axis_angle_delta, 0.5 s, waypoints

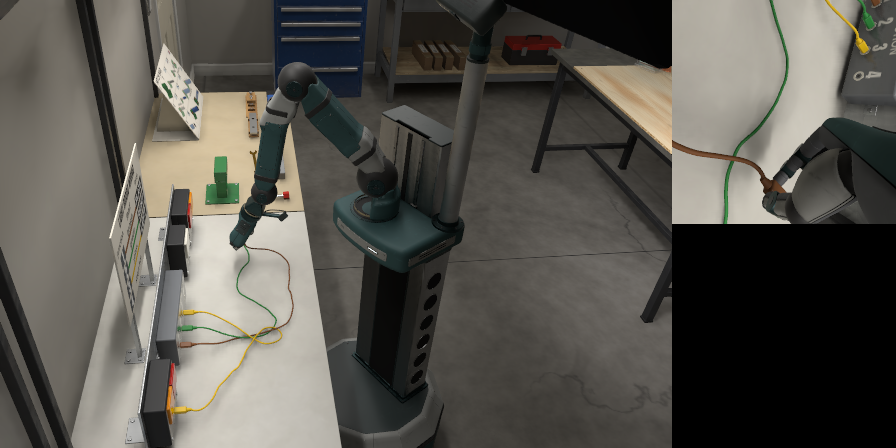R 326 -313 67, -23 -60 -76, 86 24 -45, 3, tips 15 34 124, 16 58 125, 7 45 62. Base. Camera 1075 1021 1256, -52 -61 -59, -78 63 4

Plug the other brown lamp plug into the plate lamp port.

position: 7.9 0.5 -0.5; rotation: -0.10 0.33 0.94 22.5; gripper: 0.0; thumb: 0.1 1.6 -0.5; index: 0.3 -1.6 -0.6; middle: 0.0 0.0 0.0
base: 0.0 0.0 0.0
